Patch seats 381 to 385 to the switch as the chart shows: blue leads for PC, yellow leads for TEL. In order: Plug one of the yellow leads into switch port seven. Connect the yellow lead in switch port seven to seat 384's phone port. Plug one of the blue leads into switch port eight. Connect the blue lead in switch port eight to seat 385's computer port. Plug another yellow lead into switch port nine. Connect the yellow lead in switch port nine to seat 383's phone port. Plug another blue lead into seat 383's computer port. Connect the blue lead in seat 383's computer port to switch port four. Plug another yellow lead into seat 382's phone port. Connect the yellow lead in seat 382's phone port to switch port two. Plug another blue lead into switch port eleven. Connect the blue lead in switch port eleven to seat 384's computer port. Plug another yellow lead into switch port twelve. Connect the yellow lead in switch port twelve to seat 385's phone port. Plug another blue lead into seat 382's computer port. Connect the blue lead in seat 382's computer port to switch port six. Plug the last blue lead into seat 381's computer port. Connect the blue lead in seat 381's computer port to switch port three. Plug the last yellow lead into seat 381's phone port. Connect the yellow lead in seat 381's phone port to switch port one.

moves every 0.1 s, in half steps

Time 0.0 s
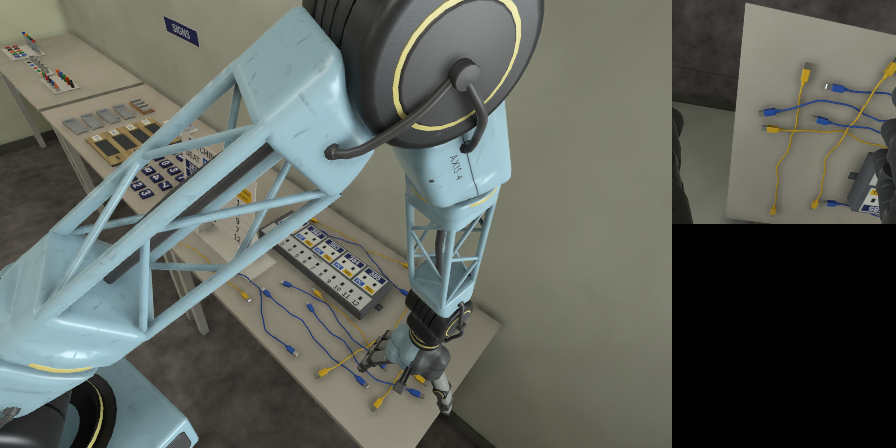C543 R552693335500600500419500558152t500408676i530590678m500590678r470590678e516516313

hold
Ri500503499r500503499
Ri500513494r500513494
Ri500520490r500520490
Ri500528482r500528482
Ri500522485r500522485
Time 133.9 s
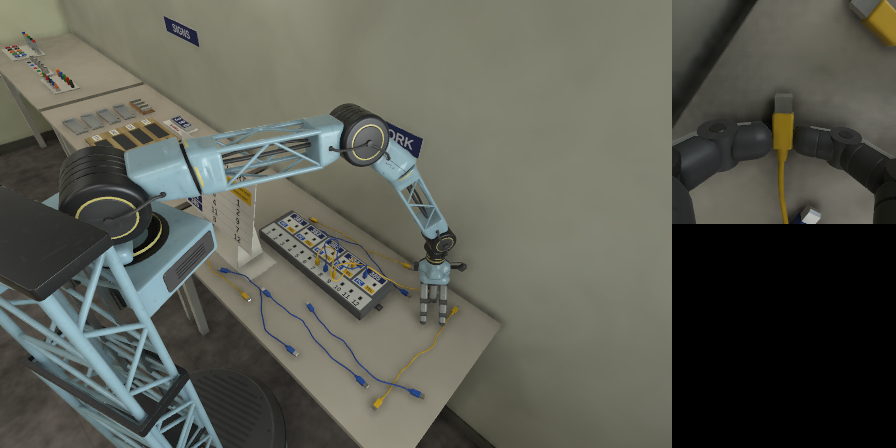C543 R602761442514599496486498401012t500480657i530622659m500515659r470622659e520602431

R498476499t500506498i500492506m500491496r500492506
R494454490502504501500t500509497i500492506m500487494r500492506
R484450456504516505500i500492505m500487494r500492505
R473460419506528510500t500506498i500492505m500489495r500492505
R466478399505532512500t500505498i500492505m500490495r500492505
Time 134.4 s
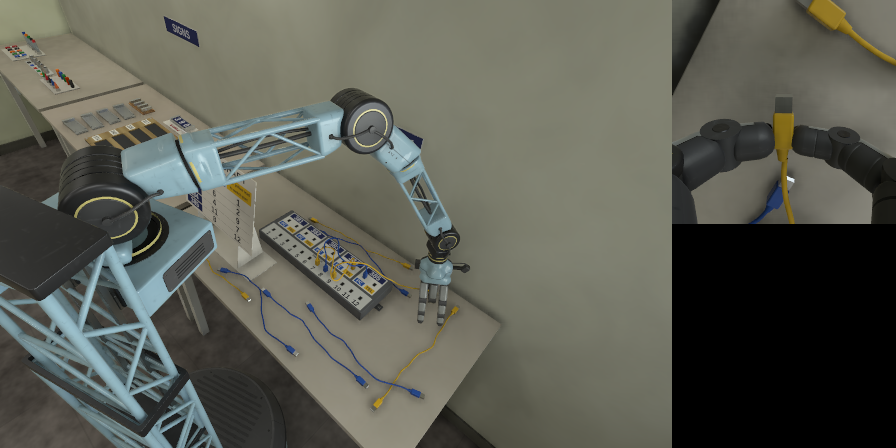C543 R598752433510599496475499403009t500482657i530609668m500514660r470610667e521591427

R464492395503532511500t500506497i500493504m500489494r500492505e518466441
R457502396502532513500t500507497i500493504m500487493r500492504e518476437
R454508399502530513500i500492504r500492504e518484437
R459528411505530512500t500508497m500486493r500493504
R465546429507528508500i500494503
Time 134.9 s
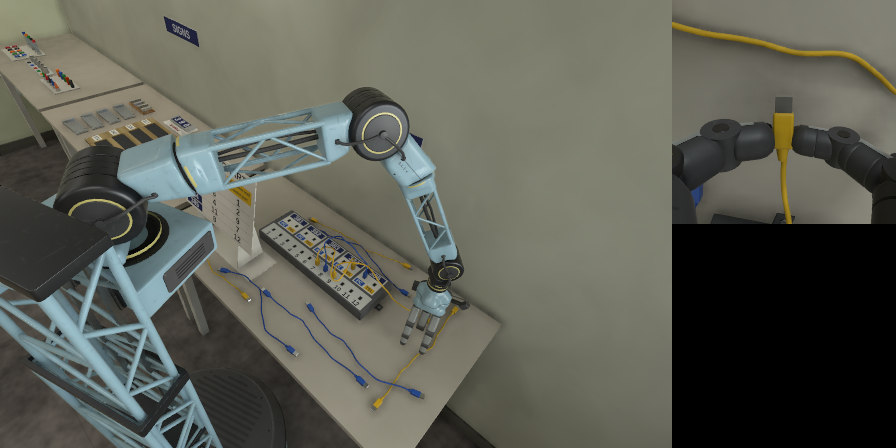C543 R587753407500600498449499414009t500482657i530599674m500514660r470599674e526585410

R480544456506518506500t500507497m500487493r500495503
R494528483t500506497i500497502m500488494
R497522498502500501500t500505498m500489495
Rt500506497m500488494
Rt500507497m500486493
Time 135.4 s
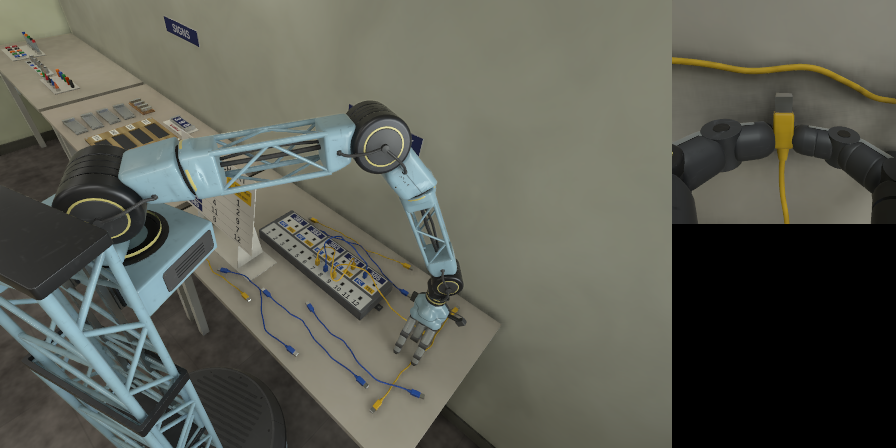C543 R585758402496600497442495419009t500482657i530597675m500514660r470596676e527590409

Rt500508496m500485492
hold
Rt500507497i500501500m500487493r500501499
Rt500501499i500509496m500495496r500510495
Rt500494501i500516492m500505499r500517491
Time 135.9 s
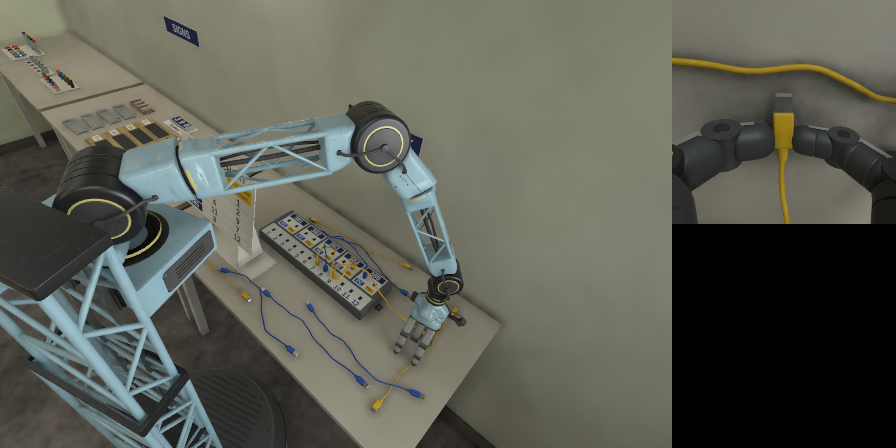C543 R585758402496600497442495419009t500482657i530599674m500514660r470597675e527591409

Rt500491502i500515491m500510500r500524484
Rt500492501i500513491m500510500r500521485
R499502502i500511491
Rt500498499i500517485m500502500
Ri500513488
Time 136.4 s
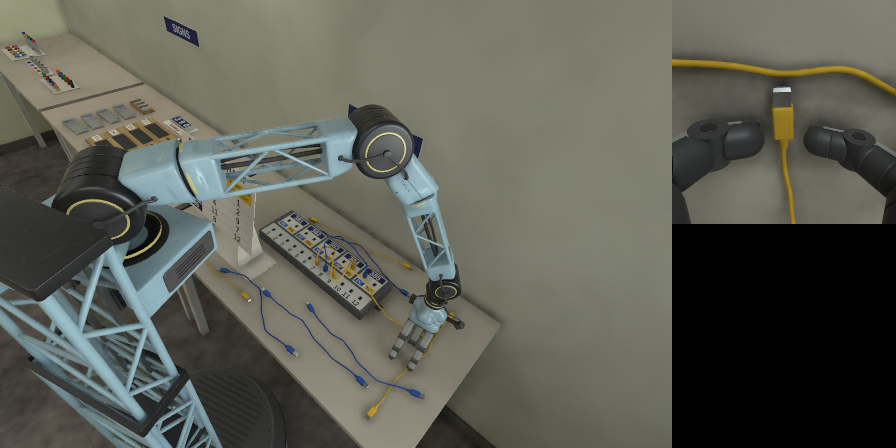C543 R584760402497600500442498419028t500474658i530622660m500525660r470625657e528591406

Ri500505496
R500500500501500498500i500498502
Rt500500501
R499500502
hold
hold
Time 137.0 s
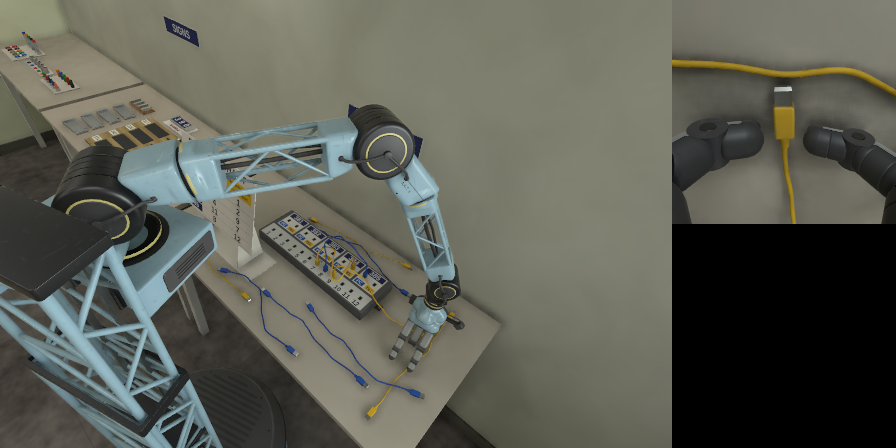C543 R585760402498600501442499419028t500473658i530625656m500524660r470625657e528590405

hold
R501476498
R503450499499496502500
R514436504500478507500
R523440509499460513500
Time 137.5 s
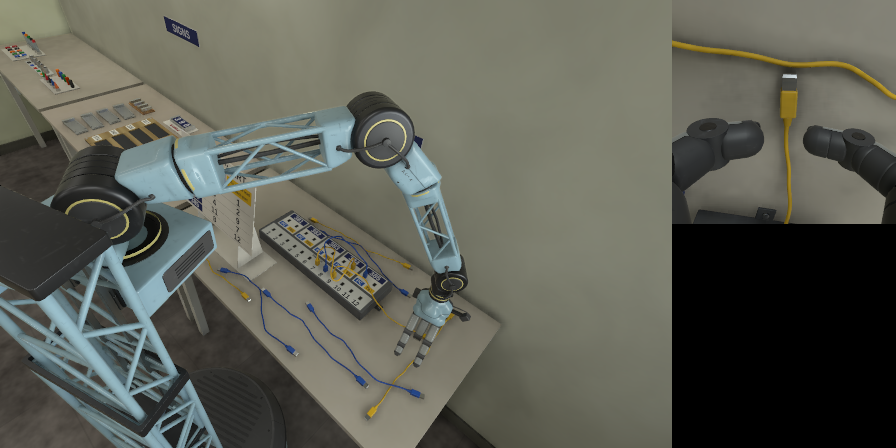C543 R586750402494600500451498413028t500473658i530625656m500524660r470625657e527584405

R529450505500450516500
R529456503500446516500
R520466498501446514500
R512476500504446514500e507510476
R504486500506446510500
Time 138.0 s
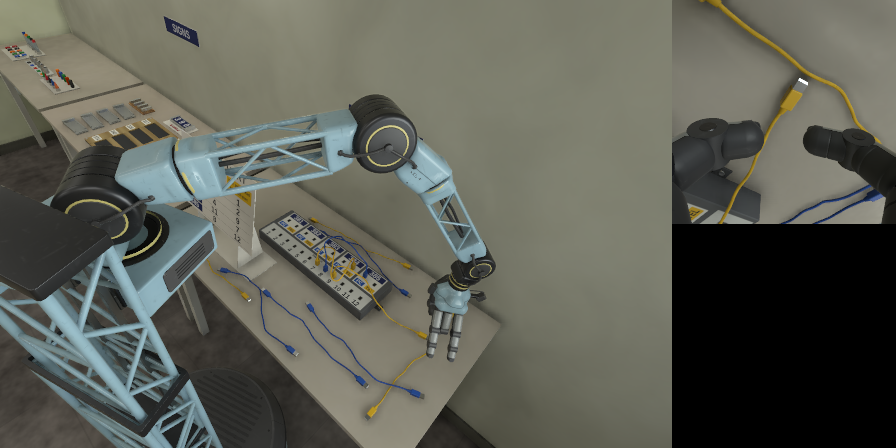C543 R591741403482598496499495400028t500473658i530625656m500524660r470625657e528585402

R501490498507446508500
R498492499509446508500
R500494500509446508500
R501496498509446508500
R497498501510446506500
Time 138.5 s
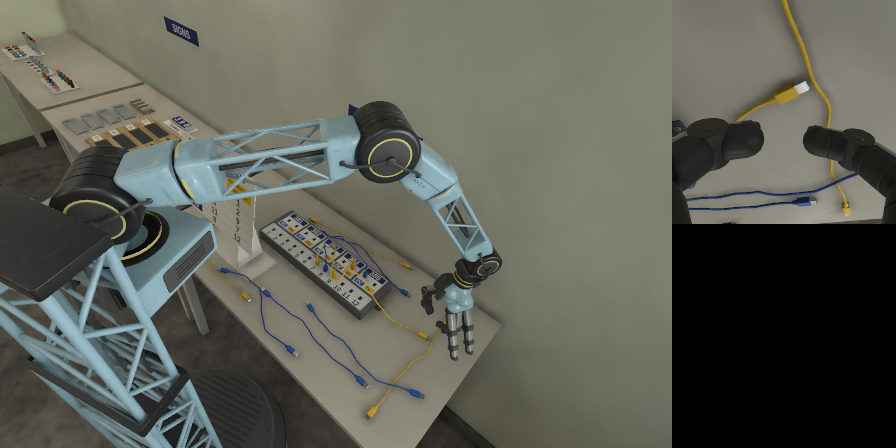C543 R591739402478597494547505412028t500473658i530625656m500524660r470625657e529586397

R496500502513446505500
R499498502513448505500
R499500502513448505500
R500500504514446504500
R501498503513446501500e504500470
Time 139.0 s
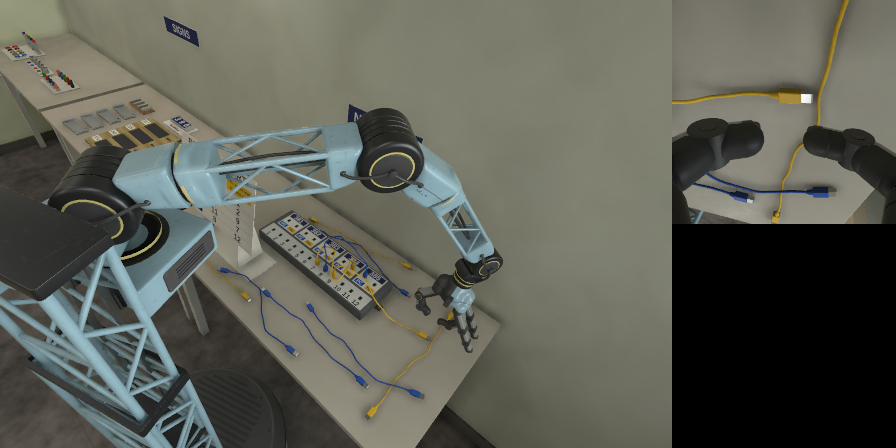C543 R591739403477597494583516447028t500473658i530625656m500524660r470625657e530587391

R501496503513448501500
R502498501513448501500
R502500501512446500500
R503502499512446500500
R501502498513446498500
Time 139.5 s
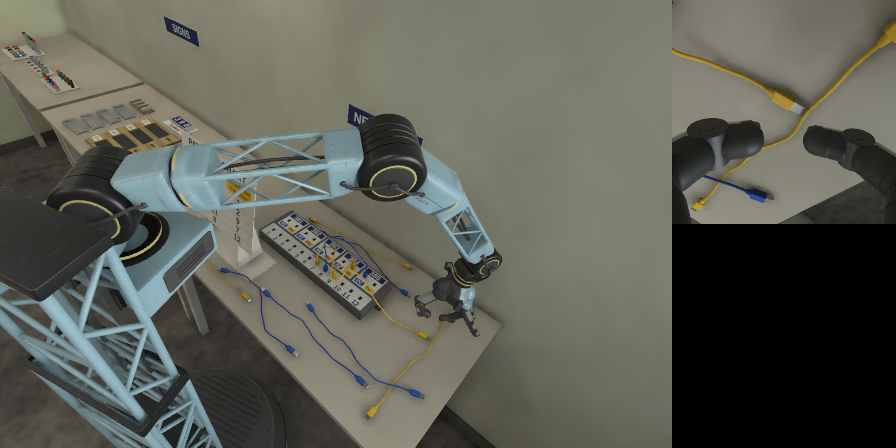C543 R592739403480598495598520495028t500473658i530625656m500524660r470625657e531586384

R500504500511446497500
R500504500510446494500
R497506501508446493500e499492474
R492510498507446492500
R487516499508448491500
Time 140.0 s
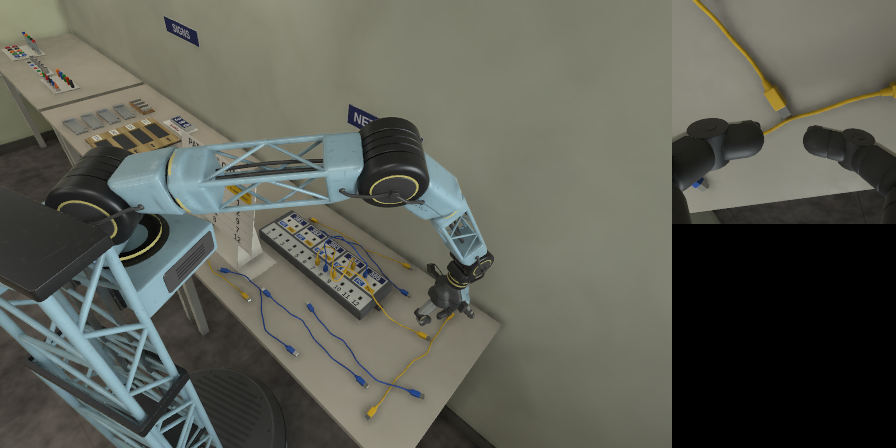C543 R591741403488599495588513545028t500473658i530625656m500524660r470625657e530585378

R478520501507448488500
R470524503508448486500
R466526503509448484500
R467528501507458488500
R474528501505470491500
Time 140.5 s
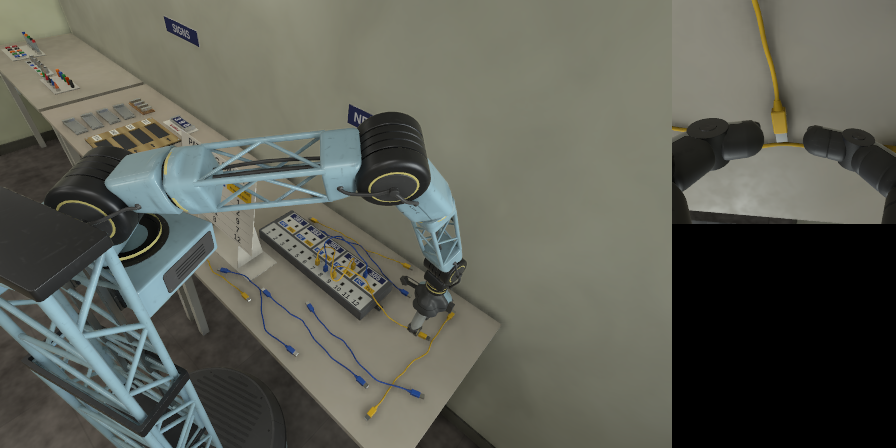C543 R584748404501600499562500579027t500473658i530625656m500524660r470625657e530581374

R486518504503484495500
hold
hold
hold
R507516492499496502500
R514532487499492502500
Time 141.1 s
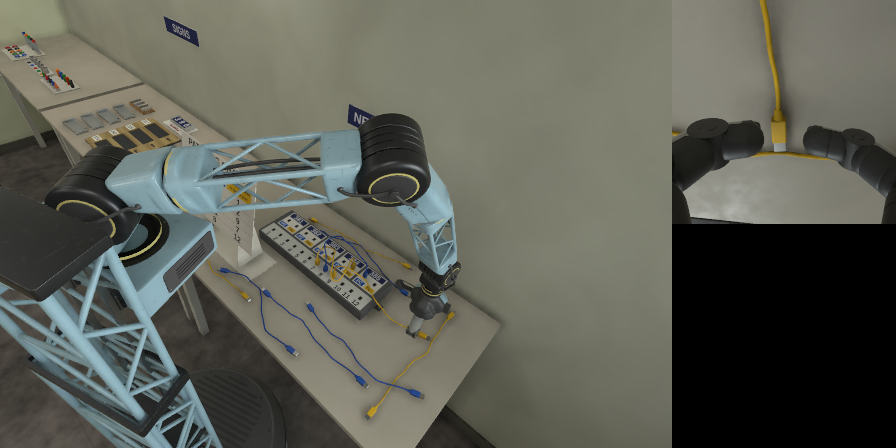C543 R583751404502600500557499582027t500473658i530625656m500524660r470625657e530582374

R514546487499490502500
R511548490497488501500
R503538495
R503524499
R504510498
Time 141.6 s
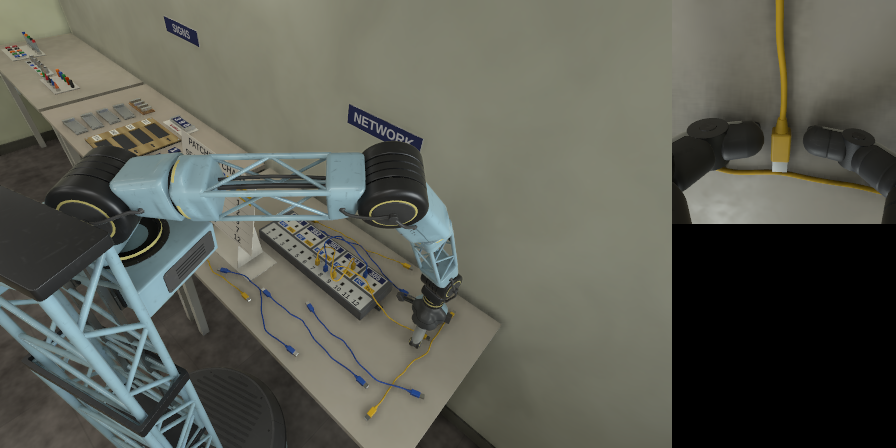C543 R586761402501600499551501586027t500473658i530625656m500524660r470625657e532593373

hold
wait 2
R498506499m500501501
hold
R498508499e501508491
Rm500501502
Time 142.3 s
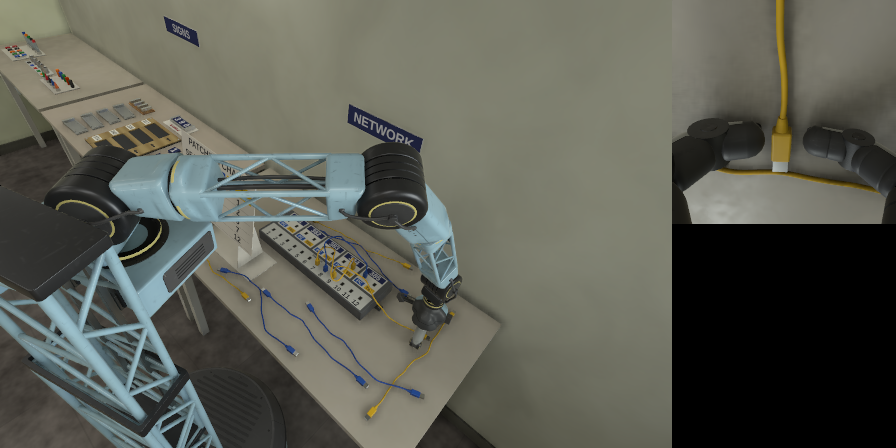C543 R586761402501600498551501586027t500474657i530625656m500524659r470625657e532593373

hold
hold
R498504499t500503501m500498501
R498500499t500504501m500496501
hold
R499502502t500504500m500495500
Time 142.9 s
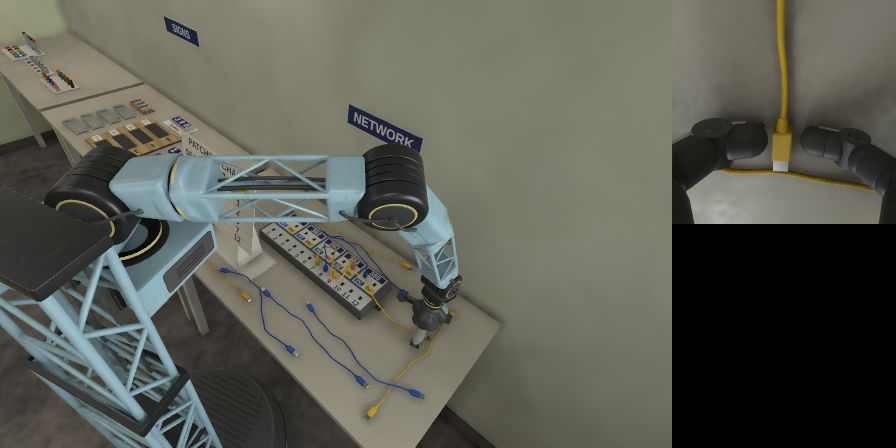C543 R586761401501600499551501586021t500477658i530625656m500521660r470625657e532593372

Rt500503500m500495500
Rt500503500m500495500
Rt500503500m500496500
Rt500503500m500496500
Rt500499500i500499501m500499500
Ri500497503r500498501
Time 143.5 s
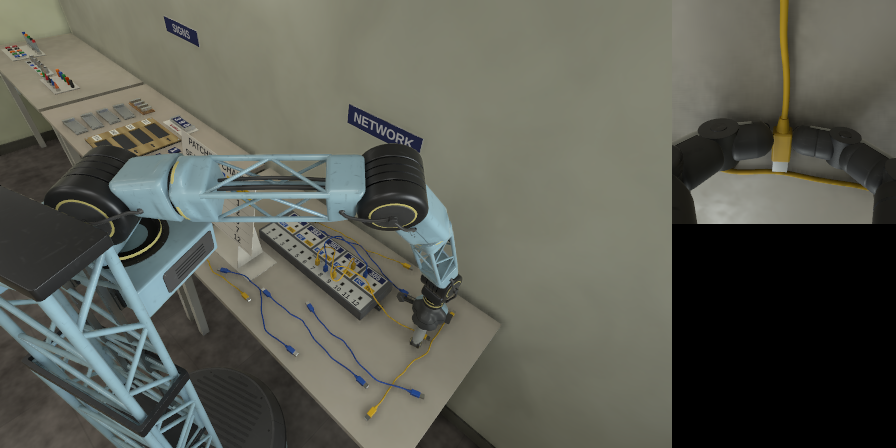C543 R586761402501600498551501586012t500480658i530625656m500515660r470625657e532593372

Ri500496503r500498502
R498500499497500494500m500501500
R498500499495500488500r500497502
R498500499492500482500t500501500i500499501m500499500r500498501
R499500497492502479500
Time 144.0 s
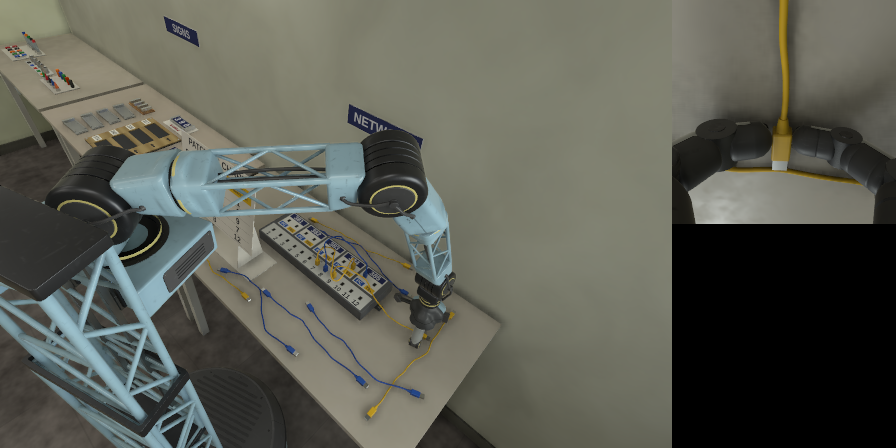C543 R586761401509600496551499586013t500479657i530622659m500516660r470621660e531589381

R498500499492502479500i500498502r500500501
R499500502491502481500
R500502500491500483500
R500500500493500484500
R498502499492502486500
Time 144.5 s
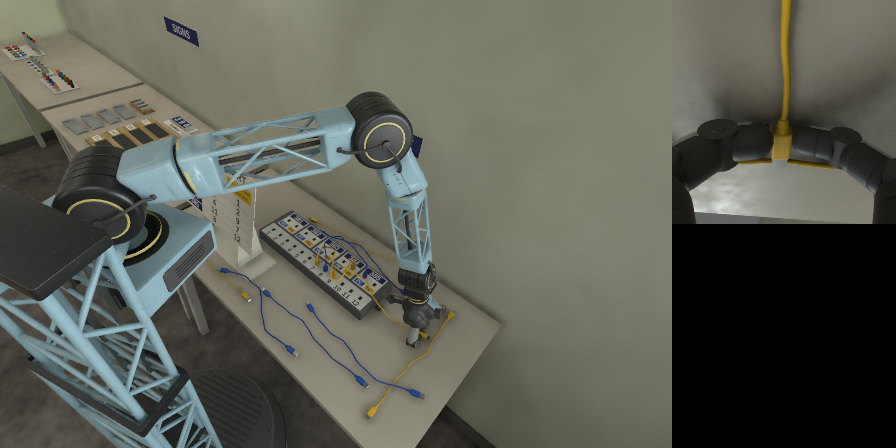C543 R586760401525596490552495586012t500480657i530621660m500516660r470621661e526586410

R499502502490502485500
R496504502490502485500
R498502503491502483500
R499504502491502483500
R501504503489502482500
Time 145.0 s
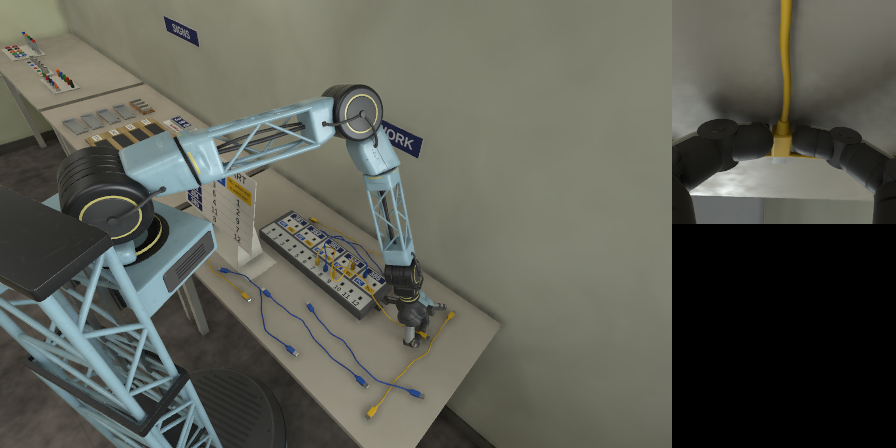C543 R586760401538591484552493585012t500480657i530621660m500516660r470620661e514594440

R499504502489502480500
R500504500490504478500
R500504500488504477500
R502506497486504476500
R500506496488504477500e403608582
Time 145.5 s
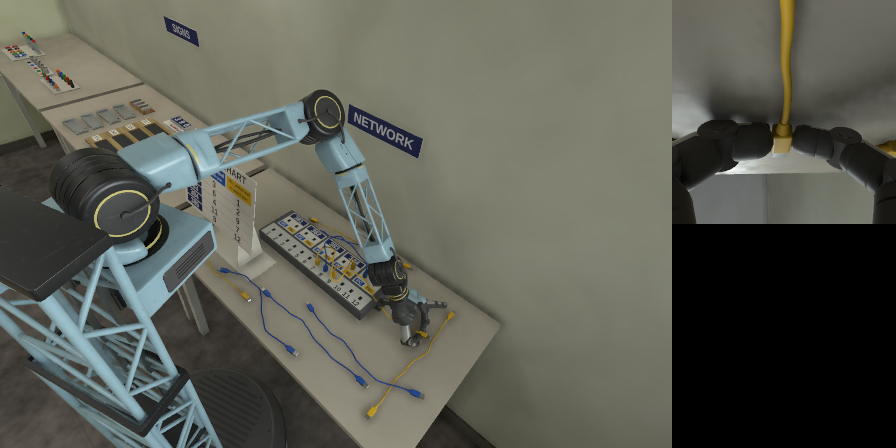C543 R587759401553581476553490584012t500480657i530622659m500516660r470620661e494614467

R501504498489502482500
R501504498493502489500
hold
hold
R500506500
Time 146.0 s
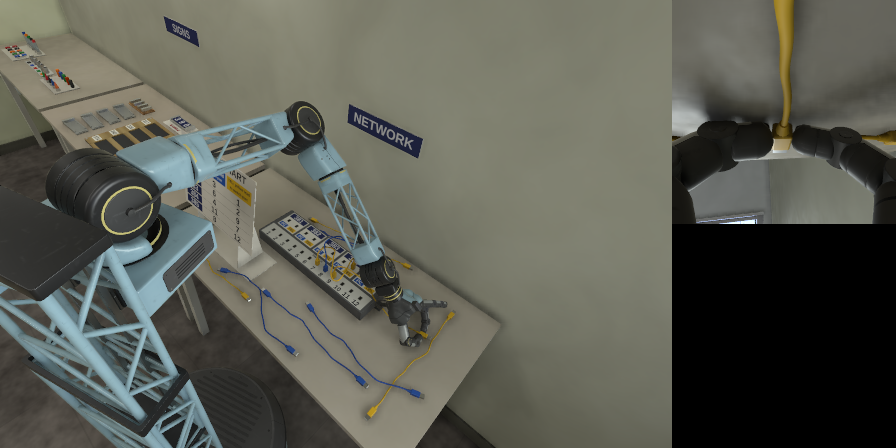C543 R588759401560575472553489584012t500480657i530622659m500516660r470620661e484625474

R500500500t500501500m500496498
R500480500t500506498i500495504m500489494r500498501
R497454501501500503500t500511494i500492506m500481488r500496503e501456505
R489432503510496506500t500514492i500492506m500479486r500492506e516418496
R481420505519492511500t500514492i500492506m500478486r500492506
